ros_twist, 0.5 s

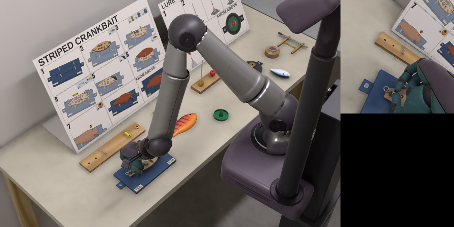R 434 220 35, -1 3 -100, 98 -19 -2, 0, tips 18 35 107, 19 54 108, 7 44 65, -10 42 58, -22 41 52. Base. Camera -303 1023 1408, 41 -57 -71, -80 -59 1

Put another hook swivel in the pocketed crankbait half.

twist: {linear: {x: 0.000, y: 0.001, z: -0.012}, angular: {x: 0.00, y: 0.00, z: 0.00}}
gripper: {position: 0.000}
thumb: {thumb_x: 0.002, thumb_y: -0.002, thumb_z: 0.000}
index: {index_x: 0.000, index_y: 0.000, index_z: 0.000}
middle: {middle_x: 0.000, middle_y: 0.000, middle_z: 0.000}
ring: {ring_x: 0.000, ring_y: 0.000, ring_z: 0.000}
little: {little_x: 0.000, little_y: 0.000, little_z: 0.000}
cmd_vel: {linear: {x: 0.000, y: 0.000}, angular: {z: 0.000}}
